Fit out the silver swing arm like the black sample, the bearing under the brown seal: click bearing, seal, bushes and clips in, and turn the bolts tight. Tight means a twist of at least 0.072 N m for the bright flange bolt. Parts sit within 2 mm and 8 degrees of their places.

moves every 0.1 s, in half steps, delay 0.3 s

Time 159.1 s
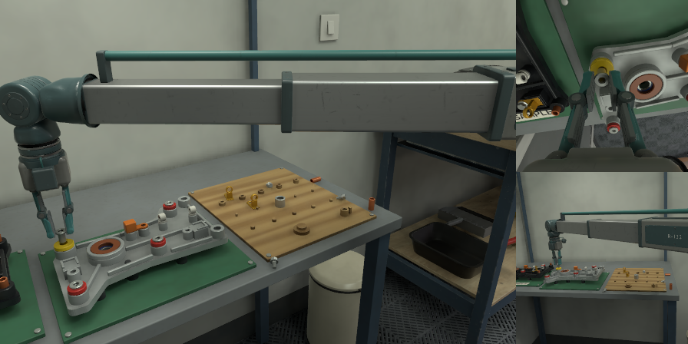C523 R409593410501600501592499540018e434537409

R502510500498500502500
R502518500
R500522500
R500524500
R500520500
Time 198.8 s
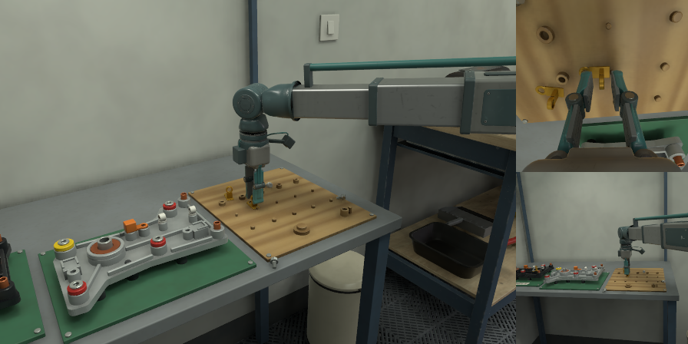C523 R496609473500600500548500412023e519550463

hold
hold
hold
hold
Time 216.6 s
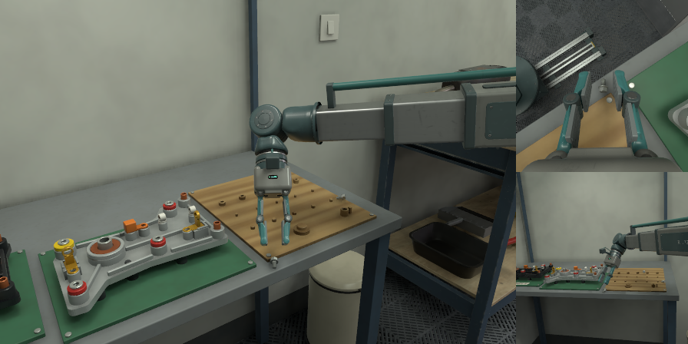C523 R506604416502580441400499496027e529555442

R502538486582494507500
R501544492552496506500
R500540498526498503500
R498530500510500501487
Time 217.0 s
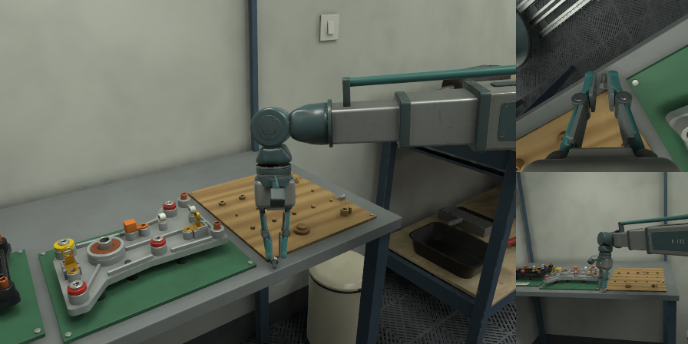C523 R507609412501599484400500493013e530551422

hold
hold
hold
hold
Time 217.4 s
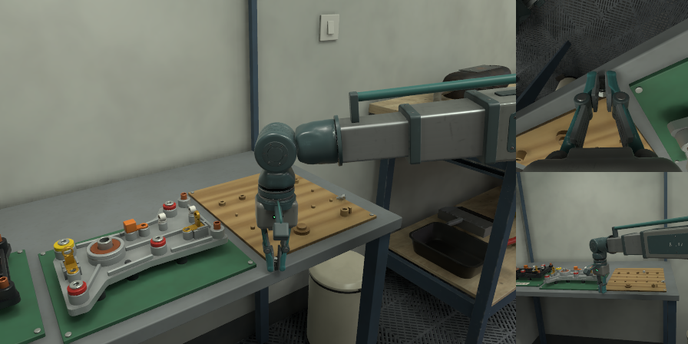C523 R507615412500600500400500492007e531554410

hold
hold
hold
R500492498
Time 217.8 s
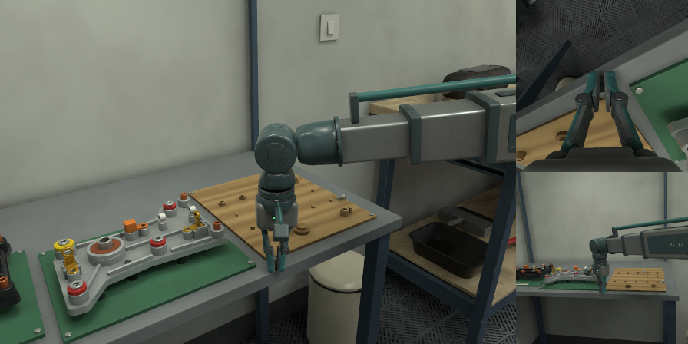C523 R507615412500600500400500492006e531555409

R500476500
R497446508500504500500
R493420523500512500500
R483416558500530500500
R473434592500548500500
R468484601500552498500
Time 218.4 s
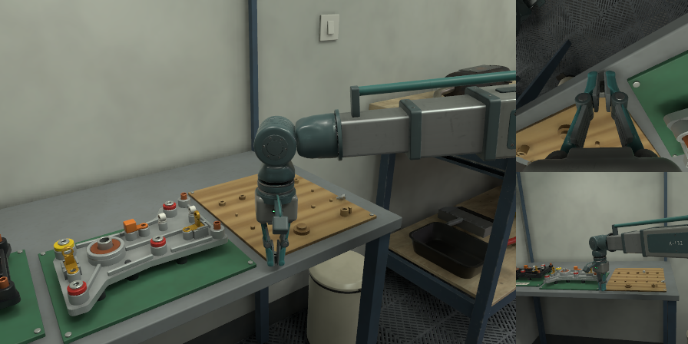C523 R506608413500600500400500494006e531549410

R472534589500546500500
R481566558500530500500
R491572529
R497556510
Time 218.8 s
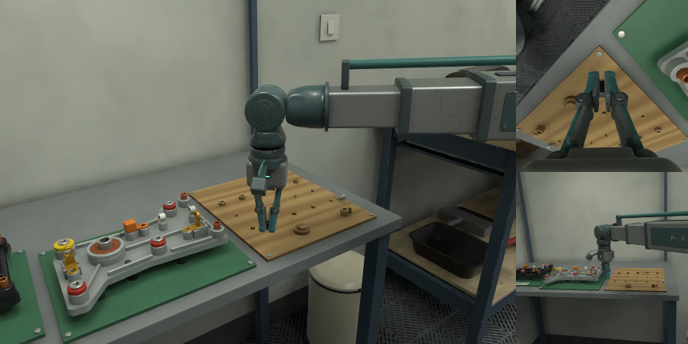C523 R502601426500600500401500517006e528543420

R500536502
hold
hold
R500504500
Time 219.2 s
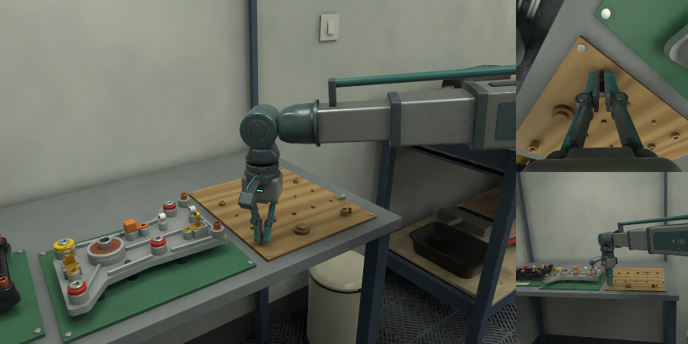C523 R501612431500600500403500526006e525553426

hold
hold
R500504500500500498515
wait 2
R500500500500500500500
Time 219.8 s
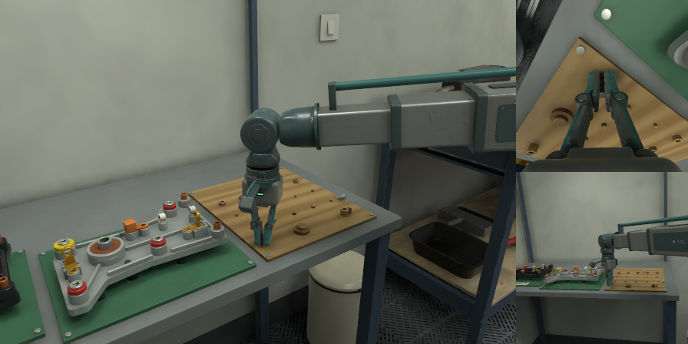C523 R501613431500600500403500526006e525553426

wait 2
R500492500
R500480500
R502464502487500505500
R501452506465500510500
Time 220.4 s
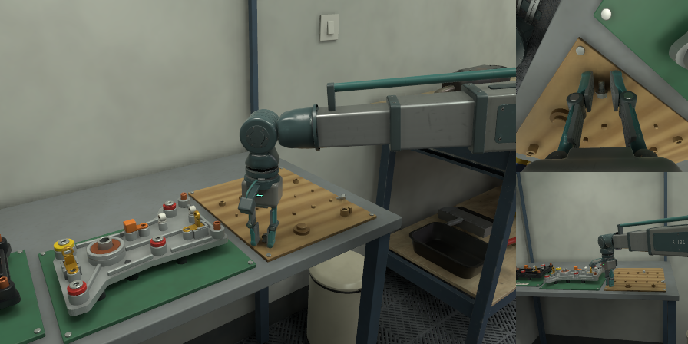C523 R501613431500600500404500526021e525554426

R505452511438500515500
R504464517415500520500
R504476519403500525500
R504486521400500527500
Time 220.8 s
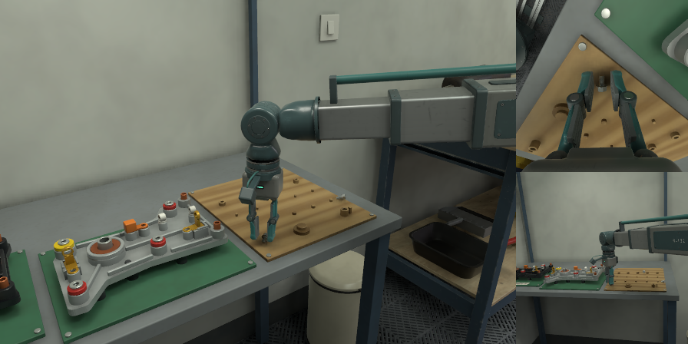C523 R501609431498600494404500526021e526550429

R504488519413500524512
R502492516433500519500
R501494510456500513500
hold
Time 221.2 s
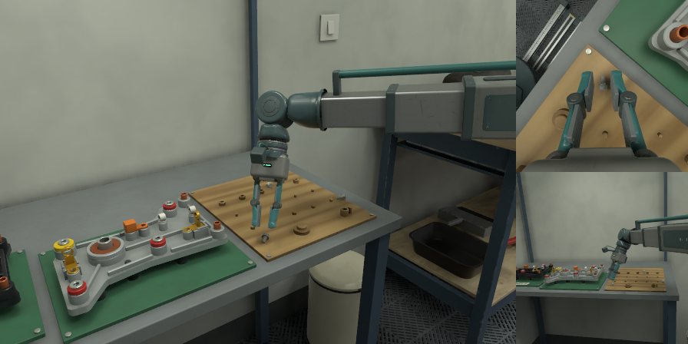C523 R502604434487584447403501526021e532554454

hold
hold
hold
hold
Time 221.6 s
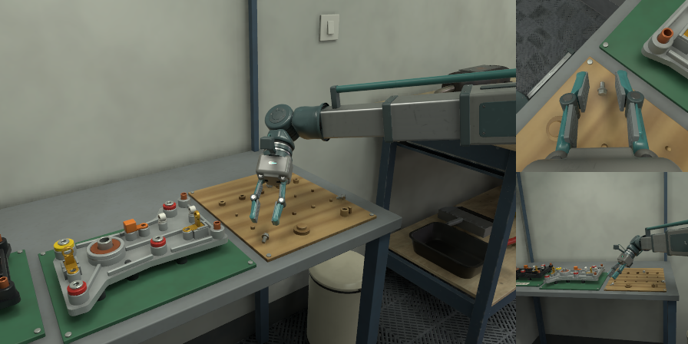C523 R502603436480563425403500526033e535563467

hold
R502512500490504503500
R502524502481508504500
R502542502477508505500
R502552502479508506500
R500546500
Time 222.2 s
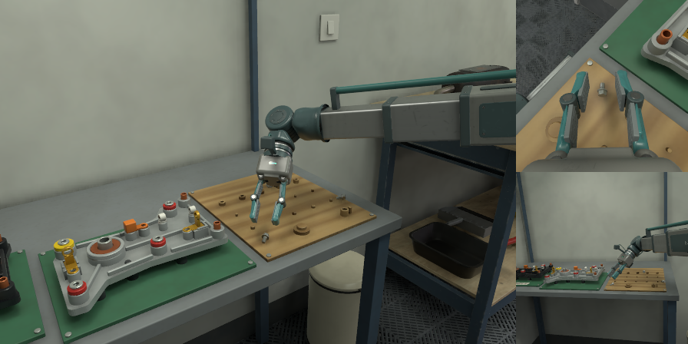C523 R502603436479561424404500526033e535564468

R500532500
R500516500
hold
R500502500
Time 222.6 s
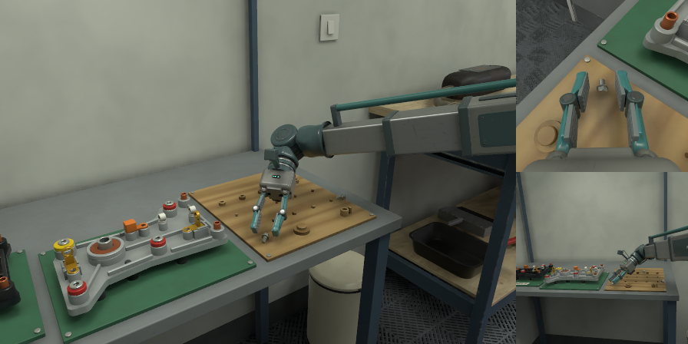C523 R502611436474551418405500531033e538575471

R500500500500500500467
hold
R500500500
hold
hold
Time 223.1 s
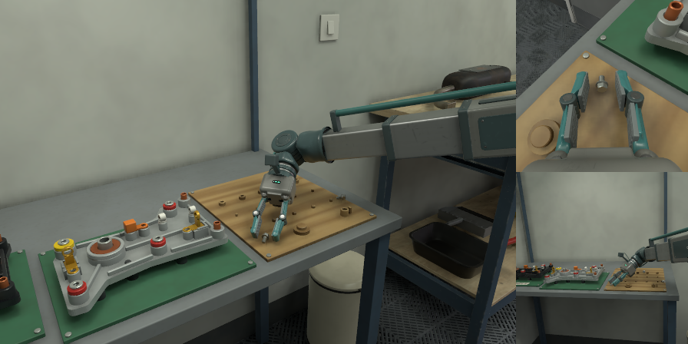C523 R502613436473550418405500531033e538577471

hold
hold
hold
hold
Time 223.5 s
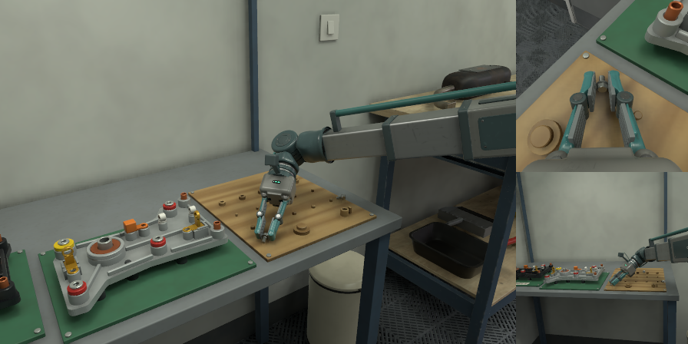C523 R502613436473550418405500531015e538577471

hold
R500488500
R494472497504500498500
R477446491519500492500
R456426483538502482500
